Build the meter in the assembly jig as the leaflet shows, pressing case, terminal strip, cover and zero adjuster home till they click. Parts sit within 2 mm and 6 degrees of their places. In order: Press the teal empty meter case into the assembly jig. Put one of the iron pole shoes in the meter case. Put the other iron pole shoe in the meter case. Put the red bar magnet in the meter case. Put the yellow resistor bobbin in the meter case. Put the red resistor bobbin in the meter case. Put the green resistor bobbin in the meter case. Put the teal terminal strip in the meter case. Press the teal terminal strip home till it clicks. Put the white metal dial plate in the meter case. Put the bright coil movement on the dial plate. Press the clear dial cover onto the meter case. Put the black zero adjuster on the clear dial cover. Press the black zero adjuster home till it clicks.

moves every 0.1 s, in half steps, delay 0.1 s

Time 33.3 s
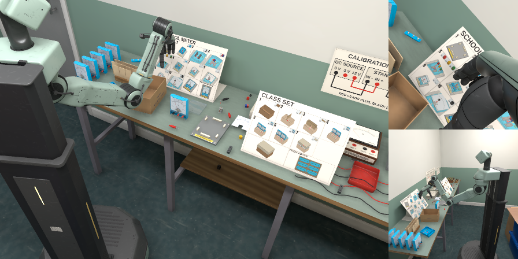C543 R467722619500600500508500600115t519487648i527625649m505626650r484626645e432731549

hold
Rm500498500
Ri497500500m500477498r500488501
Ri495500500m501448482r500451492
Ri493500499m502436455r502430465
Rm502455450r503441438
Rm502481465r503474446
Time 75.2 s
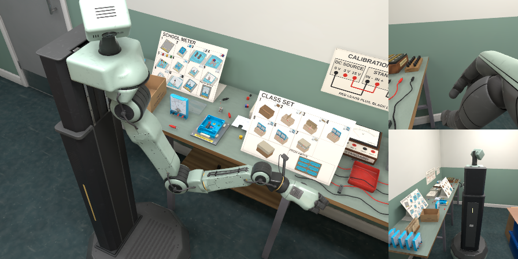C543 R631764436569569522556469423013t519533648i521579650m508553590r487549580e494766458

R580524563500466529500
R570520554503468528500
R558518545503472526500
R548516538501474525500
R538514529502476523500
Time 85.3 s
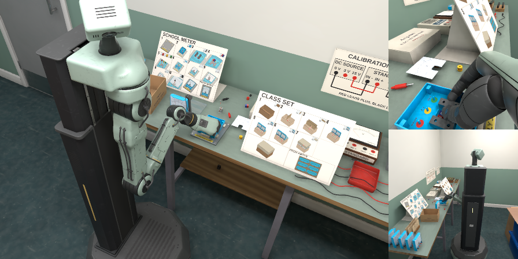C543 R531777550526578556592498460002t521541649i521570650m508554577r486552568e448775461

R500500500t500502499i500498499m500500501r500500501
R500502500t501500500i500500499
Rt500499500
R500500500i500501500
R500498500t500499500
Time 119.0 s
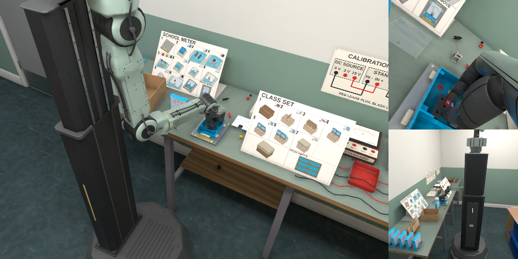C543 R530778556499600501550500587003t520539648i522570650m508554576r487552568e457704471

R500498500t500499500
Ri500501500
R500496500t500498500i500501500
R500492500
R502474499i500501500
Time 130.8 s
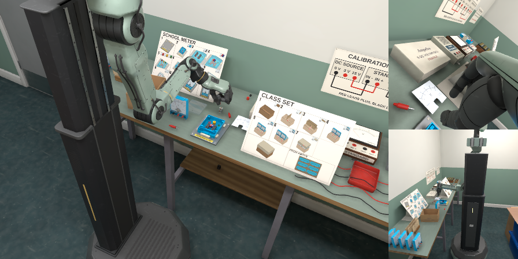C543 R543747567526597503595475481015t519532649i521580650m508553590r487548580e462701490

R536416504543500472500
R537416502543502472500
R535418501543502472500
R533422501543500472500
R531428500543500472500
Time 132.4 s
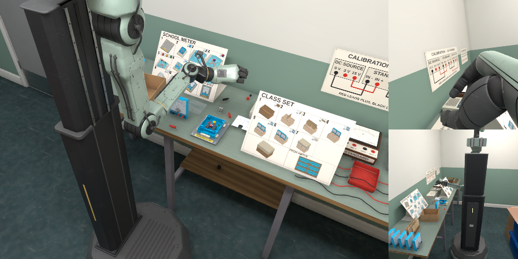C543 R559713570560556558580459457015t519532649i521580650m508553590r487548580e456705474

R502540501e500540500
R500548500e500542500
R500550500e499542498
R500548500e499542498
R501542498e500540500
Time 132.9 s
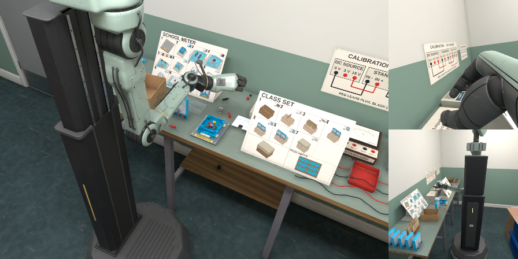C543 R559725570560556558580459457015t519532649i521580650m508553590r487548580e456716474

R501536498e500540500
R500538500e500540500
R500540500e500540500
R500538500e500540500
R500538500e500540500
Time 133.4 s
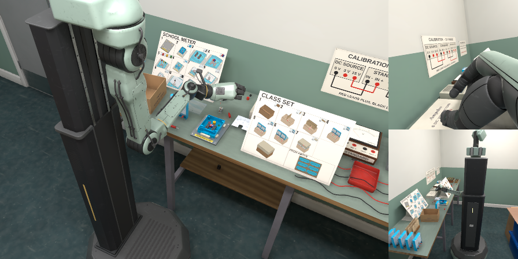C543 R559736570560556558580459457015t519532649i521580650m508553590r487548580e456727474

R500542500e500540500
R500542500e500540500
R500540500e500540500
R500538500e500540500
R500538500e500540500
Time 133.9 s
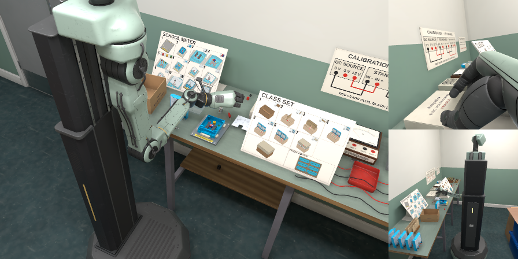C543 R559748570560556558580459457015t519532649i521580650m508553590r487548580e456739474

R500538500e500540500
R500540500e500540500
R500540500e500540500
R498536499e500540500
R498530499e500540500
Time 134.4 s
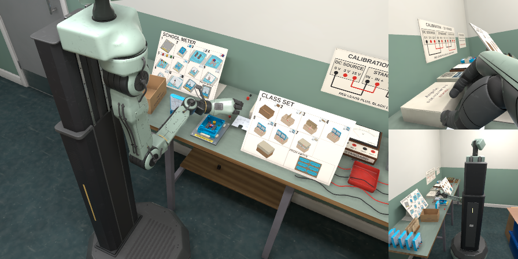C543 R559759570560556558580459457015t519532649i521580650m508553590r487548580e456750474

R500520500e500532500
R500510500e500516500
R500502500
hold
hold
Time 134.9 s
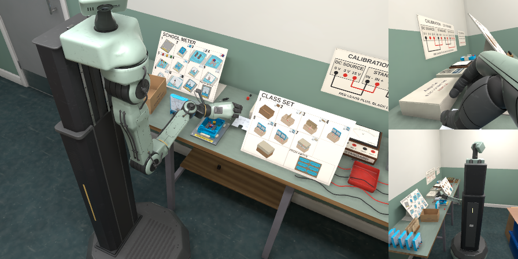C543 R559763570560556558580459457015t519532649i521580650m508553590r487548580e456756474

R513504520497498510500
R526506542497496518500
R536508564496496524500
R543510578493496525500
R547508587493496525500
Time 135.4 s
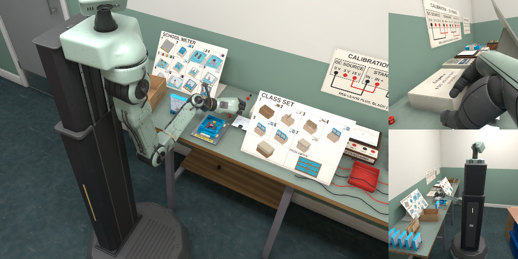C543 R565765581550565557586469460015t519532649i521580650m508553590r487548580e462755483

R548510588493496527500
R549510586493496527500
R548510584493496525500
R539508569494496523500
R528504549492496521500
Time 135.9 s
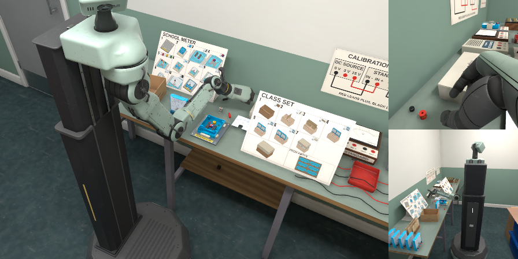C543 R578769605531578554593489464015t519532649i521580650m508553590r487548580e481743509

R515500523494498513500
R503498505
hold
hold
R505512518500502500500
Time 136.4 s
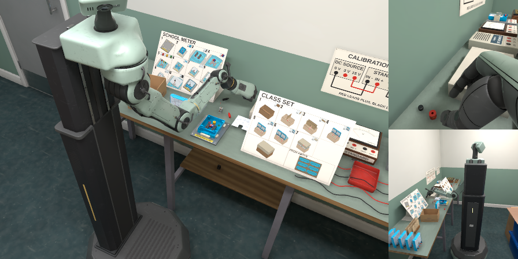C543 R580770609524582552594495466015t519532649i521580650m508553590r487548580e487736517

R511526534500506500500
R510536538500506500500
R510540538501506498500
R507538527
R503534511502502501500
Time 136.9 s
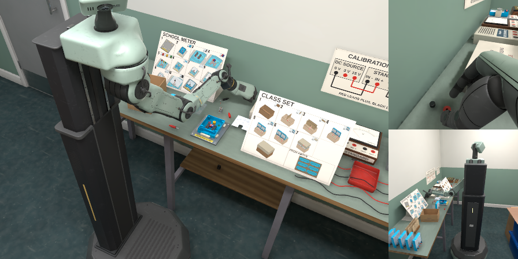C543 R583778619526582551592494462015t519532649i521580650m508553590r487548580e491728525

R500524500
hold
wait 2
R500502500t499503500i499499500
Rt499506500i500496500
hold
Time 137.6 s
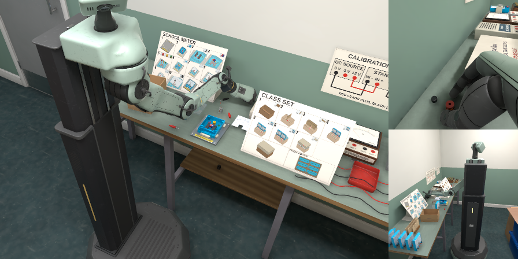C543 R583782619526582552592495461014t520533649i520580650m508553590r487548580e492726527

Rt499506499i500496500
Rt499506499i500496500
Ri500496500
Rt499504500i501496500
Rt499504500i501495500
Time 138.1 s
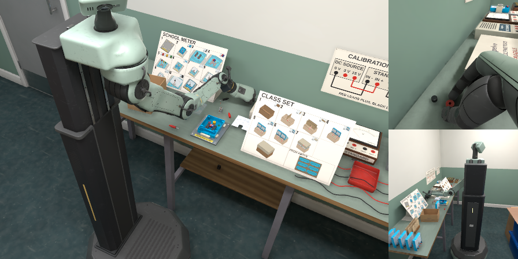C543 R583782619526582552592495461004t520540649i521574650m508553590r487548580e492726527

Rt499502499i500497499
Rt500509497i501492497m500500497r500500497
Rt501515495i502487495m500499496r500500496
hold
Rt500509497i501493498m500500496r500500496
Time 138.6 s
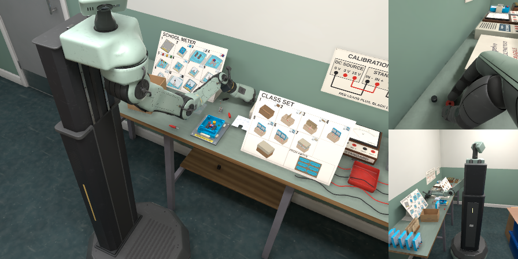C543 R583782619526582552592495461001t521541648i521571649m508553587r487548577e492726527

Rt499506498i500496499m500500496
Rm500500496r500500497
Ri501495499m500500496r500501497
Rm500500496r500501497
R500496500
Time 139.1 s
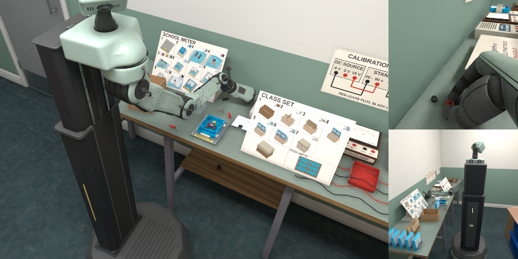C543 R583782619526582552592495461001t521541648i521572650m508552581r487549572e492726527

R499480498501498496500i501494498m500500497r500501497
R494468492504492493500
R482474481509486490500t501507498m500501498r500501498
R474484472514482485500t501509498i501492498r500502499
R470488467517482484500t501511497i501490497m500501499
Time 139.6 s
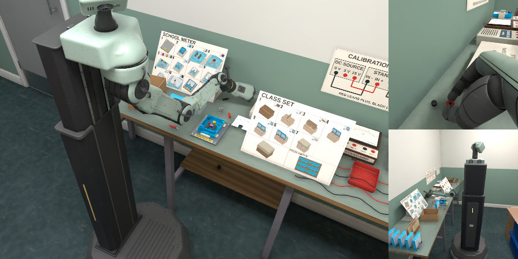C543 R581777617527579556594492466002t520541648i522572650m508553577r487550568e488733521

R462486456515480483500t501512496i501488496
R454486448515478481500t501514496i502486496
R446484442515478481500t502515495i503485495
R439482436511478482500
R434482430506478485500
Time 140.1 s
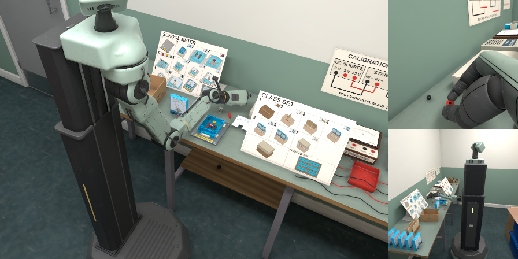C543 R569772605526566571596480483001t520542648i521571650m508554576r487552568e474749498

R432482430500476492500t501515495i502485495
R434484432495476496500
R436484433492476500500
R436486433489476503500
R436488433485476508500
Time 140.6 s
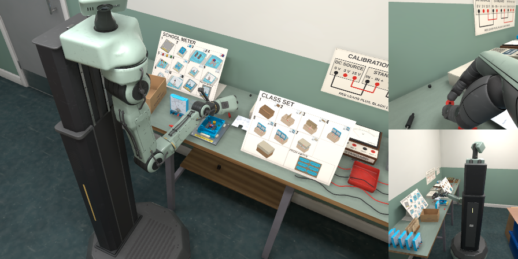C543 R551767586515566574596473504001t521542648i522571650m508554576r487552568e459756475

R436492433480474511500
R435498435477472515500
R441508442479470517500
R458524457481474518500
R476534475484480514500
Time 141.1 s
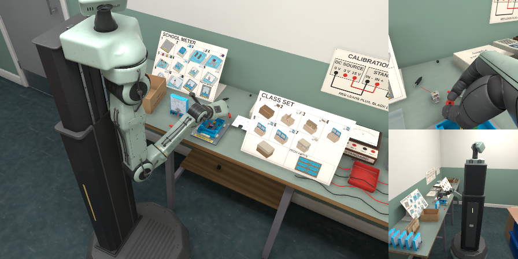C543 R532767567491578562594486531001t521542648i522571650m508554576r487552568e450757465

R491536489
R499530498497496503500t502514496i502486496
R498516499t501509498i501491498m500501499r500500499
Rt500506498i500494498
Rt500506498
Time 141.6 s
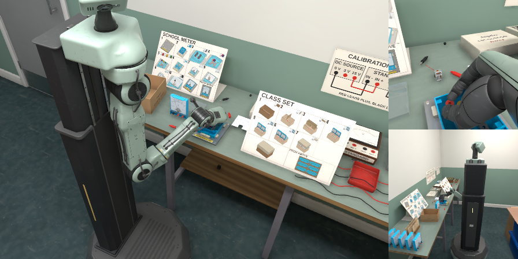C543 R528774564480581555591495541001t521542648i522571650m508554576r487552568e449757465

hold
Rm500499501r500500501
R499504502
R499506502
R499506502
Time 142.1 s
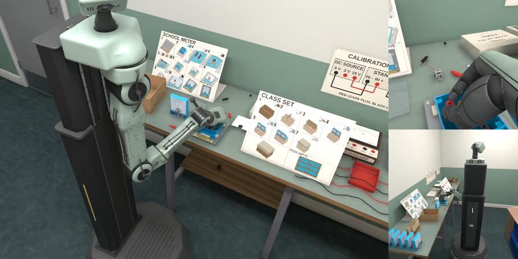C543 R528775564480581555591495541002t521541648i521571650m508554576r487552567e449757465

R502504501
R500502500
hold
R498502499
hold
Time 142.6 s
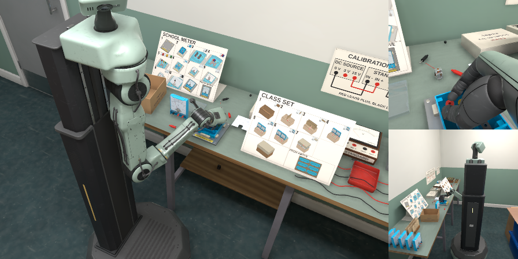C543 R528776564480581555591495541002t521541648i521571650m508554576r487552568e449757465

R501500498
hold
R502502501
hold
R500504500
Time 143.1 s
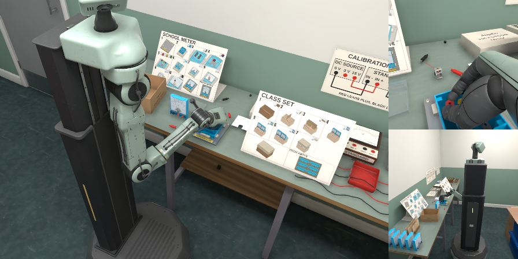C543 R528776564480581555591495541002t521541648i521571650m508554576r487552568e449757464

hold
hold
R500502500
hold
hold
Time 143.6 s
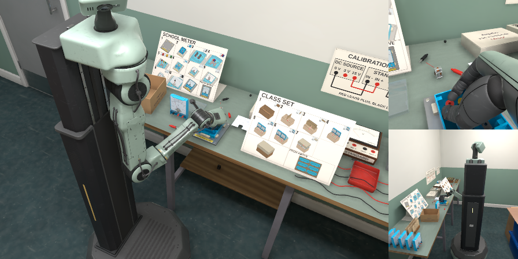C543 R528777564480581555591495541002t521541648i521571650m508554576r487552568e449757464

Rt500504499i501496499
Rt500501500i500499500
Rt500499500i500501500
hold
R500498500t500499500i500501500
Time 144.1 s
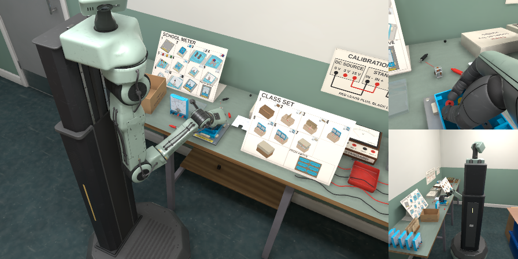C543 R528777564480581555591495541003t521540649i521572650m508554576r487552568e449757464

Rt500499500i500501500
R500496500t500497500i499503500
R498492499t500496500
R497476495i500501500
R494460486
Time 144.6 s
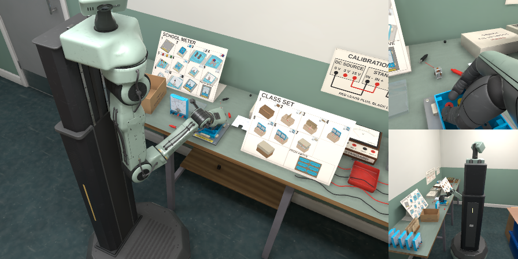C543 R528776564480581555591495541006t520539648i521575650m508554576r487552568e449757464

R490462475t502497500
R488472470t500499500m500500502r500498504
R491486479t499500500i500501500m500499509r500499506
R498496493m500500507r500499506
Rm500500504r500499506
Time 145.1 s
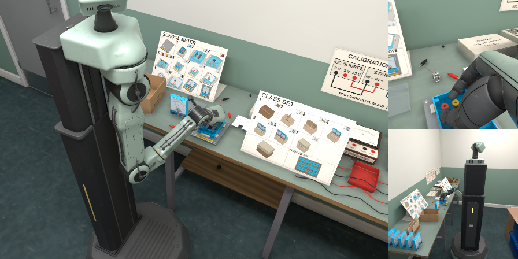C543 R526768558481581555591495540009t521535648i521575650m508553579r487550571e447757463

Rt499500500m499500503r500498505
R500498500501500498500t499499500i499501500r500498504
R501488496501500490500r500499503
R502478492503500480500m500500503
R506468487505500466500
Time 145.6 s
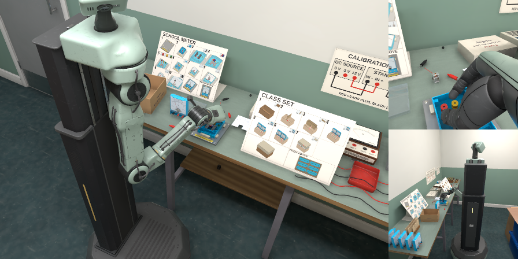C543 R526767558483582555591492541010t520535648i521577650m508553586r487548579e446756462

R512456480506500454500m500500503
R515450477505500450500
R518450478504500449500
R520450481502500449500
R519450484500500448500
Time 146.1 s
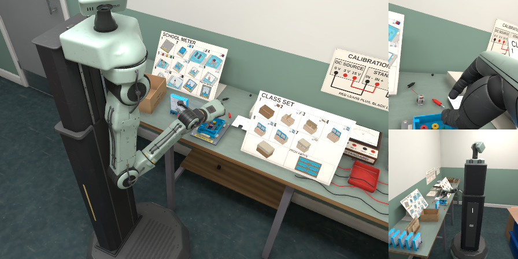C543 R531755553517579558579454540011t520535648i520577650m508552589r487548580e436755455

R518452486500502448500
R516460488497502449500
R512472493496502455500
R507486496497502466500
R504494499499502481500
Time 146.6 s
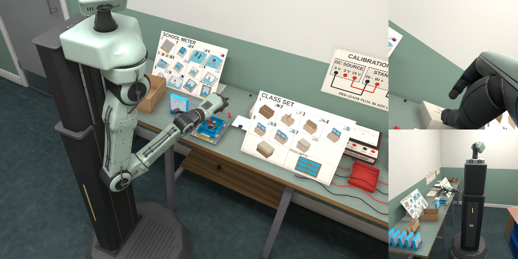C543 R537742549552564556550424541011t519535648i520577650m508552589r487548580e431753450

R502498501500500494500
R500500500
hold
hold
B495500499
